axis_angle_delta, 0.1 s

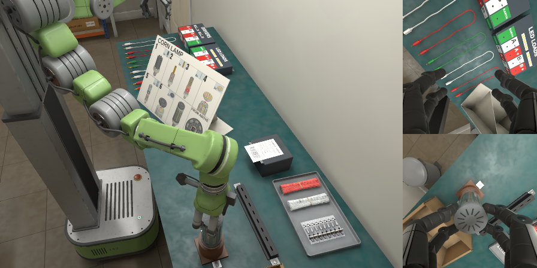R 419 -573 962, 0 0 -100, 56 83 0, 36, tips 19 -25 145, 18 27 145, -18 27 145, -18 -25 145. L 371 436 1039, 7 -6 -100, 92 -39 9, 80, tips 18 48 147, 18 -48 147, -18 -48 147, -18 48 147. Base. Camera 332 -939 1656, 12 68 -72, 98 -18 -1

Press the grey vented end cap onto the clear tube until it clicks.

right position: 0.0 -0.1 0.4; rotation: -0.97 -0.19 -0.17 0.2; gripper: 2.1; thumb: -0.1 4.0 -2.3; index: 0.0 -5.7 -3.9; middle: 0.2 -5.7 -4.0; ring: 0.0 5.5 -3.9
left position: -0.1 0.0 0.0; gripper: 8.0; thumb: 0.0 0.0 0.0; index: 0.0 -0.1 0.0; middle: 0.0 -0.1 0.0; ring: 0.0 0.1 0.0
base: 0.0 0.0 0.0
